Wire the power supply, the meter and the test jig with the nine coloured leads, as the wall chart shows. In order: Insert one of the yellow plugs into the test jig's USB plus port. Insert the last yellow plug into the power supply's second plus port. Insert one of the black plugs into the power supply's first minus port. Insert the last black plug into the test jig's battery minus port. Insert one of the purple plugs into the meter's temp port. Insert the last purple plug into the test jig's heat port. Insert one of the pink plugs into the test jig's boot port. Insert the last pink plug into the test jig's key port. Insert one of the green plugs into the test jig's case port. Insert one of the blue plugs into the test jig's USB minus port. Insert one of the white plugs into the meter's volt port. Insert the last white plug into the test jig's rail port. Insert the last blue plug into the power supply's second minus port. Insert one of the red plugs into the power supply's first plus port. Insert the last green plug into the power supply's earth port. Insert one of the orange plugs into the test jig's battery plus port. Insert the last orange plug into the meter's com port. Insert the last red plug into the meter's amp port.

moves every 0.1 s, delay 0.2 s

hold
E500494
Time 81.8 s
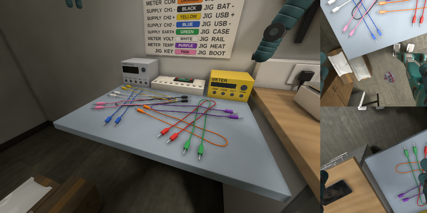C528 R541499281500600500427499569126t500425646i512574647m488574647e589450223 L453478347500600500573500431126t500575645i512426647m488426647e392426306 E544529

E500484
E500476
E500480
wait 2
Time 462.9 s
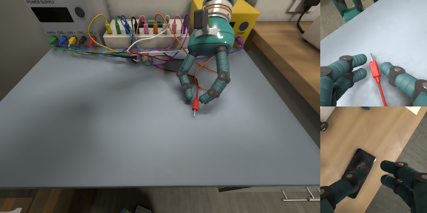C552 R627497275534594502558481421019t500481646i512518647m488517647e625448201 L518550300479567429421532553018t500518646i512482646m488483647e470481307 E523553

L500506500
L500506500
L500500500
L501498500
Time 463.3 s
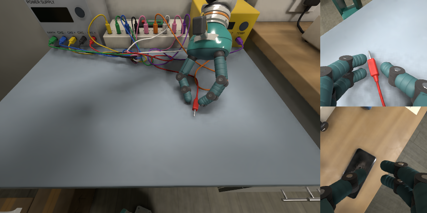C552 R627497275534594502558481421019t500481646i512518647m488517647e625448201 L518552300479567429421532553018t500518645i512482646m488483647e471483306 E523553

L501498500
hold
hold
hold
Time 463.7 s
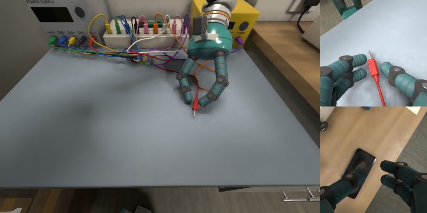C552 R627497275534594502558481421019t500481646i512518647m488517647e625448201 L518552300479567429421531553018t500518645i512482646m488483647e471482306 E523553

L500499500t500499500m500501500
L500500500t500495500i500505500m500505500
L500501500
L500502499t500495500i500505500m500505500
L500502499t500495500i500505500m500505500
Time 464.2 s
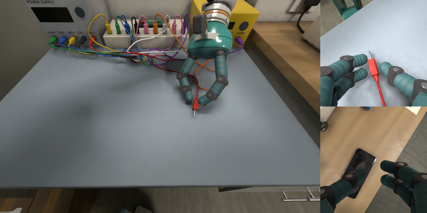C552 R627497275534594502558481421019t500481646i512518647m488517647e625448201 L518551300479567429421532553013t500515646i512485647m488485647e471482307 E523553

L500502500t500495500i500505500m500505500
Lt500500499i500505500m500501500
Lt500501499i500505500m500500499
Li500505500
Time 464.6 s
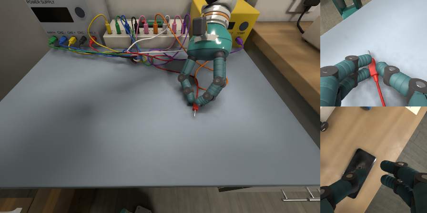C552 R627497275534594502558481421019t500481646i512518647m488517647e625448201 L518552300479567429421532553005t500511646i512490647m488488648e471483306 E523553

L500500500t500486495i500508496m500512496
L500498500t500474487i500516491m500521491
L500495500t500468480i500521487m500528486
L500492500t500472482i500517490m500531484
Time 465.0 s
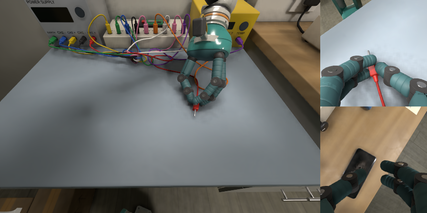C552 R627497275534594502558481421019t500481646i512518647m488517647e625448201 L518552300479567429421532553000t500509644i512498645m488488647e471483306 E523553

L500490500t500474483m500532483
L500488500m500533482
L500486500
L500485500t500475484
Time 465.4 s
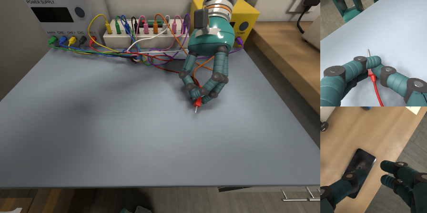C552 R627497275534594502558481421019t500481646i512518647m488517647e625448201 L518549300479567429421532553000t500505643i512502642m488487648e470481308 E523553

L500488501
L500492500
hold
hold
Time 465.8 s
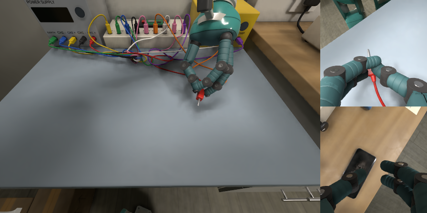C552 R627497275534594502558481421019t500481646i512518647m488517647e625448201 L518543300479567429421531553000t500505643i512502642m488487648e468477310 E523553

hold
L500491502502503496500
L499482504505508491500m500534481
L496475510510515483500
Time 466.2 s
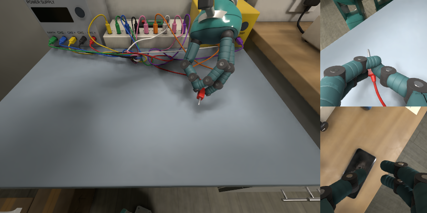C552 R627497275534594502558481421019t500481646i512518647m488517647e625448201 L518543299479568429422532553000t500505643i512502642m488487648e467477310 E523553

L494474514513521477500
L493474517516526475500
L493478518517530476500
L493484518518532479500
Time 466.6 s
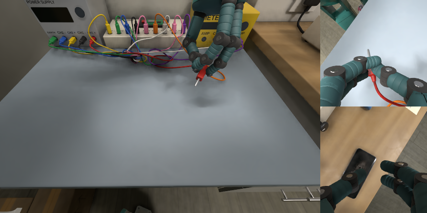C552 R627497275534594502558481421019t500481646i512518647m488517647e625448201 L516533304484582446448540575000t500505643i512502642m488487648e458466315 E523553

L493489517519533481500
L495493516520534484500t500476485m500534480
L498495516522535487500
L502498516523535490500
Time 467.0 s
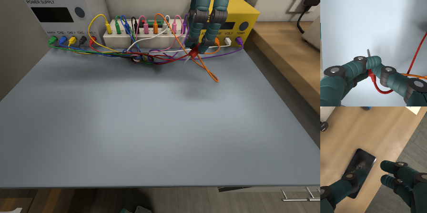C552 R627497275533594502558481421019t500481646i512518647m488517647e625448201 L514527312491596472495528596000t500505643i512502642m488487648e446455318 E523553

L505500516523535493500
L509500518523535496500
L512501519524534499500
L516504520526534502500
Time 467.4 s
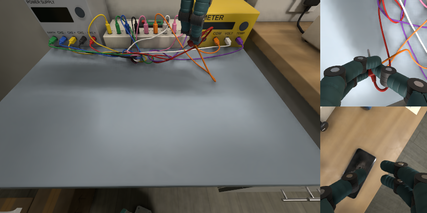C552 R627497275534594502558481421019t500481646i512518647m488517647e625448201 L515526320503599511553489584000t500506643i512502642m488487648e441450319 E523553

L520506521526533505500
L522509522526530508500
L523513524527529510500e529502495
L524518525527527511500
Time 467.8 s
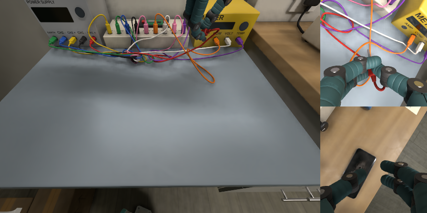C552 R627497275534594502558481421019t500481646i512518647m488517647e625448201 L523528330512590542587470540000t500506643i512502642m488487648e445448318 E523553

L524523525526525513500
L520528523524521513500t500477486m500535479
L514530520521516512500
L507528514513509507500
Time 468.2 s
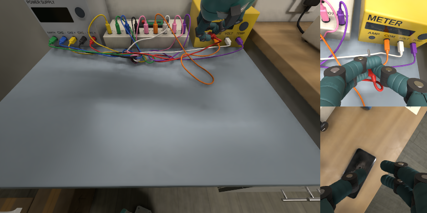C552 R627497275534594502558481421019t500481646i512518647m488517647e625448201 L533536341520571567598480492000t500506643i512502642m488487648e459451315 E523553

L502523509506504503500
L500514505
hold
hold
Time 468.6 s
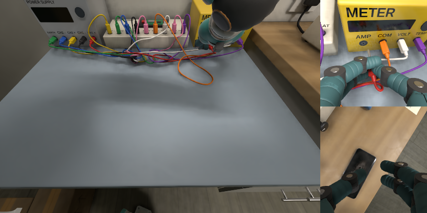C552 R627497275534594502558481421019t500481646i512518647m488517647e625448201 L536546347523561576597492477000t500506643i512502642m488487648e466461313 E523553

hold
L499500500
hold
L498500502
L497501503
L496501504
